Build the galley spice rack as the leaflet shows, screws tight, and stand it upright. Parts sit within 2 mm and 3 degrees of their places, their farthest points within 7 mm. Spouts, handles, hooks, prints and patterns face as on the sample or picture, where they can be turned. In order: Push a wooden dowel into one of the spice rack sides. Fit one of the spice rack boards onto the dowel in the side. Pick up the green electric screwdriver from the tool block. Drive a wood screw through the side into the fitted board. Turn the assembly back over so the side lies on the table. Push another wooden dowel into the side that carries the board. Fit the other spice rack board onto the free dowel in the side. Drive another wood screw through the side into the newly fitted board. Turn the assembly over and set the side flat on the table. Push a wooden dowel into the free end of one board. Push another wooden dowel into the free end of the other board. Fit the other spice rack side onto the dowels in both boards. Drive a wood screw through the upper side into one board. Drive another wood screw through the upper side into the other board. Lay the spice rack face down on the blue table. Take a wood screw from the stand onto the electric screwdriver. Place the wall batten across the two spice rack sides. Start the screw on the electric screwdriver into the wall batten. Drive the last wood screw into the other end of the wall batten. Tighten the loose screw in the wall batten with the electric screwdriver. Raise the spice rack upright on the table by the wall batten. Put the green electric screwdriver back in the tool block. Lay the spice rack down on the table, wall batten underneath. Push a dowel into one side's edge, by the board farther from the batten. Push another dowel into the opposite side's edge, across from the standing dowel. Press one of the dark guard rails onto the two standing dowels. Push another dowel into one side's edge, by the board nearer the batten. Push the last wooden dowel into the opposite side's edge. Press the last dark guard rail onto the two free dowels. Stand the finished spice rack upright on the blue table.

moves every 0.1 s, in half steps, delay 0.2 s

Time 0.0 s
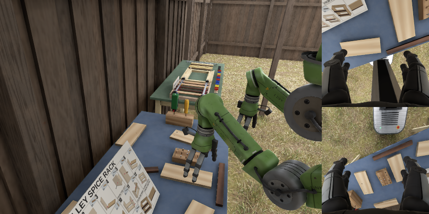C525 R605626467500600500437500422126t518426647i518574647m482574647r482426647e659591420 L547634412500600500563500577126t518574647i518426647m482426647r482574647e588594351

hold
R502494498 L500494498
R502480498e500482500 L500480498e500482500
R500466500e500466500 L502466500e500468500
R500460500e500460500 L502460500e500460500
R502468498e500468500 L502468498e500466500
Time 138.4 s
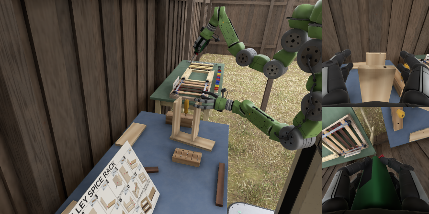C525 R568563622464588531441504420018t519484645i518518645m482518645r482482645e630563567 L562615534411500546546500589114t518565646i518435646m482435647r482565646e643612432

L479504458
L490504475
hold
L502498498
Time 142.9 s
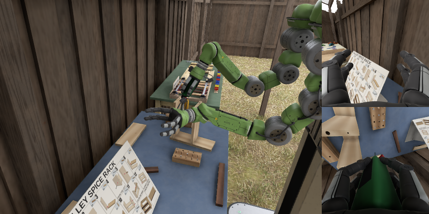C525 R543607523458590489466473410018t519484645i518518645m482518645r482482645e633595529 L501601434416492447447498585114t518565646i518435646m482435647r482565647e627609440

R533580429506494467500 L468474374502486496500
R531572439508494467500 L470470374502486496500
R525562454508494469500 L472470376502488498500
R518554471508496473500 L473470378504488498500
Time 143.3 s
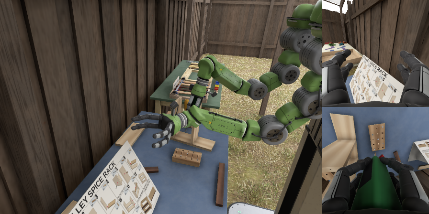C525 R550626506480598492465485408018t519484645i518518645m482518645r482482645e633596522 L493596407422494437437499578114t518565646i518435646m482435647r482565647e618607437

R509540485505498482500 L475472390504488496500
R506530496501498492500 L480474401502490496500
R504514502 L486478417502492498500
R504502502500500500500 L489480433502494500500
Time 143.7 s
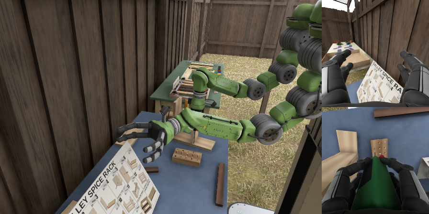C525 R554638498499600497466497406018t519484645i518518645m482518645r482482645e628594518 L487591382428497430430499572114t518565646i518435646m482435647r482565647e608602431

L492484450502496498500
L497488464
L501492482
L502496494
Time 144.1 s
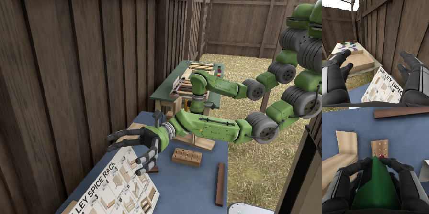C525 R554640498501600497466498406018t519484645i518518645m482518645r482482645e627595518 L484588367432499427427500568114t518565646i518435646m482435647r482565647e602598426

hold
hold
hold
hold
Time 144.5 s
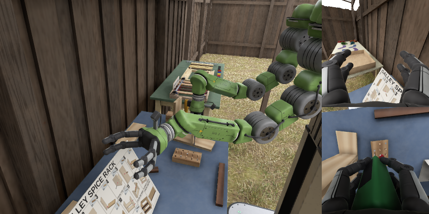C525 R554640498501600497466498406018t519484645i518518645m482518645r482482645e627595518 L483587364432500427427500568114t518565646i518435646m482435647r482565647e601597425

R504496504 L504496504
R504498506 L504496506
R502498506
L504496504
L504496502
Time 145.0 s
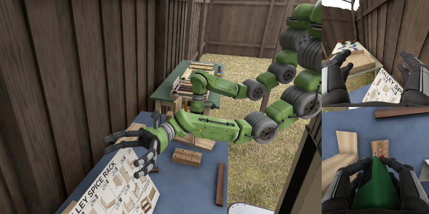C525 R554641499501600497466498406018t519484645i518518645m482518645r482482645e628595518 L483587364432500427427500568114t518565646i518435646m482435647r482565647e601597426

R504496502
R504498502
R506506500
R508516495500500502500
R510522495
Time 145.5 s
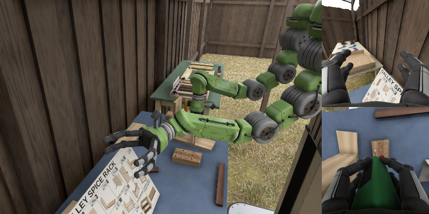C525 R554641499501600497466498406018t519484645i518518645m482518645r482482645e628595518 L483587364432500427427500568114t518565646i518435646m482435647r482565647e601597426

R508524495498500502500
R506522500
R504520502
R502516502
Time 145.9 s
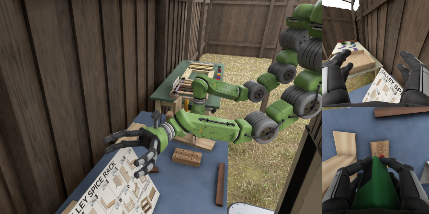C525 R555646498500600497466497406018t519484645i518518645m482518645r482482645e629597518 L483587364432500427427500568114t518565646i518435646m482435647r482565647e601597426

R502514502
R502510500
R504506502
R504508502
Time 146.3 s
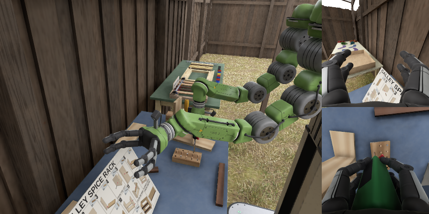C525 R555650498500600497466497406018t519484645i518518645m482518645r482482645e630599518 L483587364432500427427500568114t518565646i518435646m482435647r482565647e601597426

hold
hold
hold
hold
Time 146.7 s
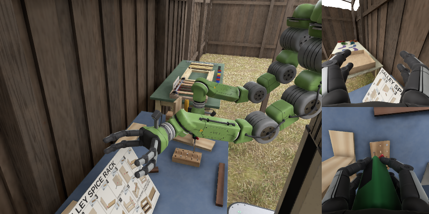C525 R555650498499600496466496406018t519484645i518518645m482518645r482482645e630599518 L483586364432499427427500568114t518565646i518435646m482435647r482565647e601597426

hold
R508504503
R508502501
R508494501
